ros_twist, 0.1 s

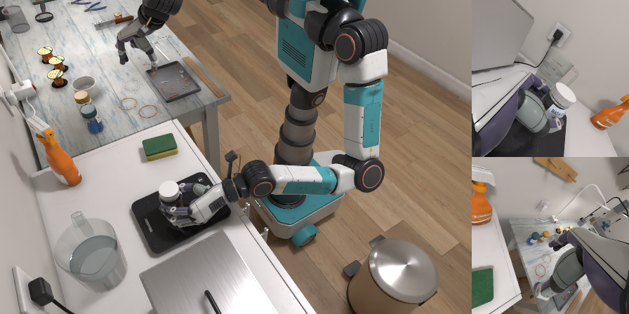R 518 -127 243, 0 1 -100, 59 -81 -1, 79, tips 15 0 122, 23 94 122, 7 95 123, -9 31 78, -18 32 70. L 599 208 74, 61 -75 -26, -77 -63 1, 48, tips 13 -15 122, 20 -77 123, 4 -78 123, -12 -78 120, -28 -73 108. Camera 704 688 782, -34 -55 -76, -86 52 0

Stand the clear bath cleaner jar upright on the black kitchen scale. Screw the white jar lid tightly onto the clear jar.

right_twist: {linear: {x: 0.000, y: 0.000, z: 0.000}, angular: {x: 0.00, y: 0.00, z: 0.00}}
right_gripper: {position: 0.080}
right_thumb: {thumb_x: 0.000, thumb_y: 0.000, thumb_z: 0.000}
right_index: {index_x: 0.000, index_y: 0.000, index_z: 0.000}
right_middle: {middle_x: 0.000, middle_y: 0.000, middle_z: 0.000}
right_ring: {ring_x: 0.000, ring_y: 0.000, ring_z: 0.000}
right_little: {little_x: 0.000, little_y: 0.000, little_z: 0.000}
left_twist: {linear: {x: -0.006, y: 0.006, z: -0.021}, angular: {x: 0.00, y: 0.00, z: 0.00}}
left_gripper: {position: 0.033}
left_thumb: {thumb_x: 0.000, thumb_y: 0.000, thumb_z: 0.000}
left_index: {index_x: 0.000, index_y: 0.000, index_z: 0.000}
left_middle: {middle_x: 0.000, middle_y: 0.000, middle_z: 0.000}
left_ring: {ring_x: 0.000, ring_y: 0.000, ring_z: 0.000}
left_little: {little_x: 0.000, little_y: 0.000, little_z: 0.000}
